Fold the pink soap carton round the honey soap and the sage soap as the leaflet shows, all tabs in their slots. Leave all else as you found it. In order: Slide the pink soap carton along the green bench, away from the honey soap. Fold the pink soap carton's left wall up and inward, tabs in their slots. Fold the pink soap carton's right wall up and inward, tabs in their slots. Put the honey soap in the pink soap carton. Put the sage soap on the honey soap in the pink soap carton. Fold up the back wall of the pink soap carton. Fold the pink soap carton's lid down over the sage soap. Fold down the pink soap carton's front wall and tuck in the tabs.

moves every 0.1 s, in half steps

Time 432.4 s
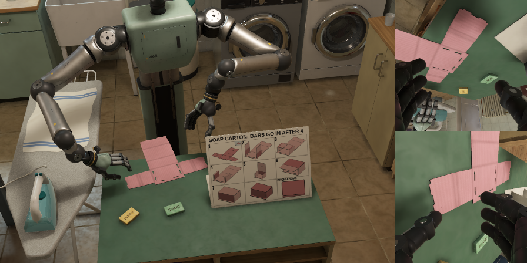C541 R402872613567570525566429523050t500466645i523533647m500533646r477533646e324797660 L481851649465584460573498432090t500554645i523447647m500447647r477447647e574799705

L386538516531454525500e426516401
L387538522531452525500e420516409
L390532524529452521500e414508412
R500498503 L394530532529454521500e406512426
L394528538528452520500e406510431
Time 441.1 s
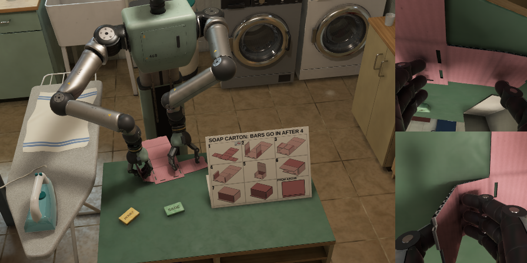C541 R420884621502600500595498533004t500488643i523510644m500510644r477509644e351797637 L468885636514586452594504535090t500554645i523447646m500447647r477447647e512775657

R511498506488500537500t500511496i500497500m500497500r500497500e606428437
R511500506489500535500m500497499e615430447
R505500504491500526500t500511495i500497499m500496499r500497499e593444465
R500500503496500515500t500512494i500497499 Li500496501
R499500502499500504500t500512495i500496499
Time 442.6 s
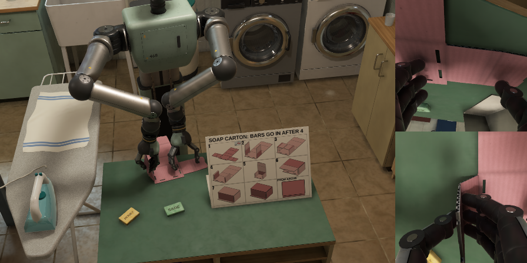C541 R426875623482598494593519532000t500492644i523509646m500509646r477508646e377768624 L468885636514587452594504535090t500554645i523446647m500447647r477447647e513775657

R496486499502500491500i500500499m500500499e473480504 Li500497501
R494488498503500490500t500499499m500500499r500501499e467490506
R497488500503500490500t500499499i500501500m500501500
R497490500505500491500t500499499i500502500m500502500r500502500 Li500498501
R504492501504498488500t500494500i500506501m500506501r500506501
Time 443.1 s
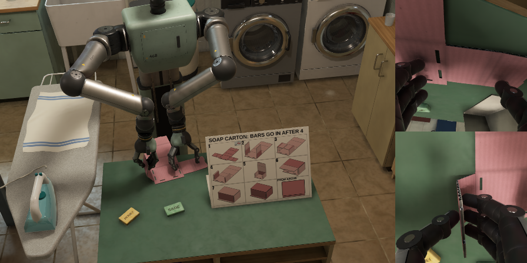C541 R426872623491600497594510532003t500489643i523510645m500510645r477510645e369765626 L468885636514587452594504535090t500554645i523446647m500447647r477447647e512775657

R515496504504500485500t500488501i500510501m500510501r500510501
R524500509507500482500t500482501i500513501m500513501r500513501
R530504511507500482500t500483501r500510501 Li500498501
R530512511505500484500t500486500m500507500
R527520511506500487500i500503500m500503500
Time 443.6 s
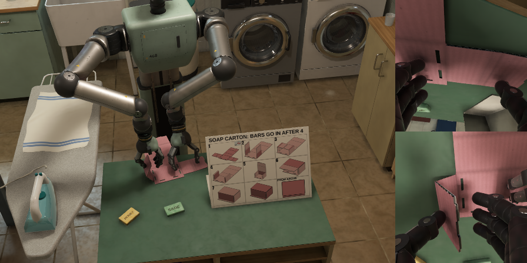C541 R432873625506600502594494533037t500469645i523523646m500523646r477523646e363768627 L468885636514586452594504535090t500554645i523446646m500447647r477447647e512775657

R522526508502500491500t500496500r500502500
R516532505501500496500t500497500i500504500m500504500r500504500
R506508502502500494500t500500501
R490466497503500490500t500500501i500505500m500506500r500506500 Li500499501
R471434492505500484500t500497500i500507500m500507500r500508500
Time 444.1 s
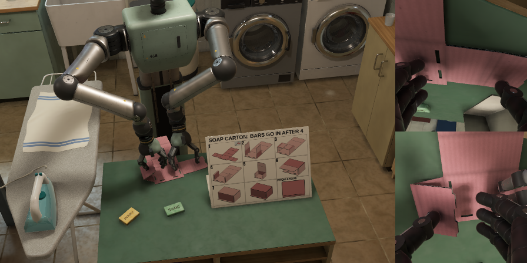C541 R435874626513599504594487532047t500463645i523528646m500528646r477528646e359770629 L468885636514587452594504535090t500554645i523446646m500447647r477447647e512775657

R455426489506500479500t500496499i500507500m500507500r500507500e408468544
R441440480506500479500t500499500r500505500e401474551
R428466475508500481500t500501500i500503500
R420490471507500482500
R417506472504498485500
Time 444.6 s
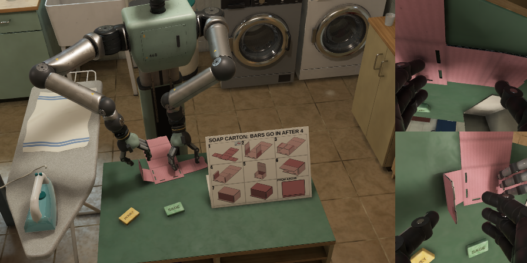C541 R418862620531595510589468531056t500462645i523535646m500535646r477535646e334767643 L468885636514586452594504535090t500554645i523446646m500447647r477447647e512775657

R435528478504500488500t500501500 L502516504
R470552489505500491500 Li500499502
R500562500502500494500
R521552506 Li500500502
R531540512501500498500
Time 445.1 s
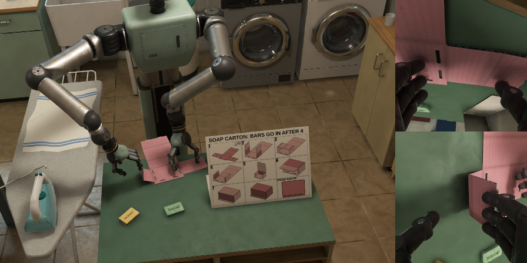C541 R411874618538592513586460530055t500462645i523535646m500535646r477535646e330773646 L468885636514587452594504535090t500554645i523446646m500447647r477447647e512775657

R537526515e525508479
R537520515
R535520513
R528524510497500503500
R524528509498500506500
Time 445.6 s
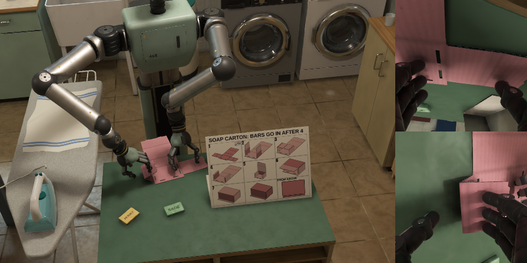C541 R420880621538592513586460530055t500462645i523535646m500535646r477535646e336776641 L468885636514586452594504535090t500554645i523447646m500447647r477447647e512775657

R522528508496500515500t500504500i500497500m500496500r500496500
R524524509491500524500t500502500i500499500m500499500r500499500
R524516509490500528500t500507499i500497500m500497500r500497500 L502518504
R521510506490502528500t500508499i500496500m500496500r500496500
R512506504492502522500t500505499i500497500m500497500r500498500 L502516504
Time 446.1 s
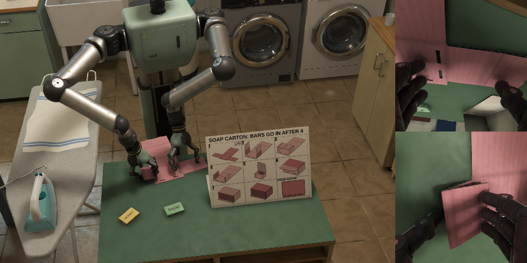C541 R426886623519598507593480532047t500468644i523532646m500532646r477532646e351777633 L468885636514586452594505535090t500554645i523447646m500447647r477447647e512775657

R502502501494500513500
R496500499495500509500
R493500499497500507500 Li500501502
Rt500504500i500496500m500496500r500496500
R498500499t500505500i500495500r500495500
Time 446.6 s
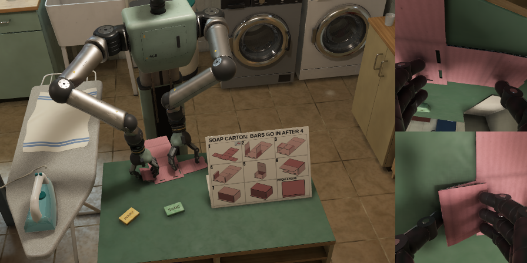C541 R425887623510599503594489532042t500471644i523531646m500530646r477531646e355777630 L468885636514586452594504535090t500554645i523447647m500447647r477447647e512775657

Rt500506499i500495499m500495499r500495499
Rt500507499i500494499m500494499r500495499
Rt500507499i500494499m500494499r500495499
Rt500507498i500494499m500494499r500495499
Rt500504499i500495500m500495500r500497500
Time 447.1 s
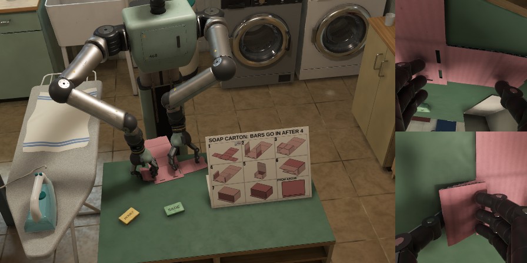C541 R425887622510599503594489532031t500477643i523526646m500526646r477525646e355777630 L468885636514586452594504535090t500554645i523447647m500447647r477447647e512775657

Rt500505499r500497500
Rt500505499i500495499m500495499r500497500
R502504501499500504500t500501500i500497500m500497500r500499500
R503504503498500506500m500498499 Li500501501
R506506502498500506500t500499500i500499500m500499500r500501500
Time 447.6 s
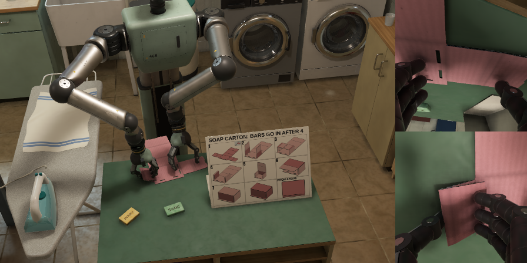C541 R425886622509600503594490532031t500476644i523525646m500525646r477524646e356776630 L467885636514586452594504535090t500554645i523447647m500447647r477447647e512775657

R507506503497500507500t500499500m500501500
R507506503497500507500t500494501i500505501m500505501r500506501
R507508503498498506500t500498501i500503501m500503501r500503501
R507508503497500507500t500496501i500507502m500504501r500504501e532500490
R506506505498500509500t500499500i500501501m500499500r500499500e532498490 Li500501502
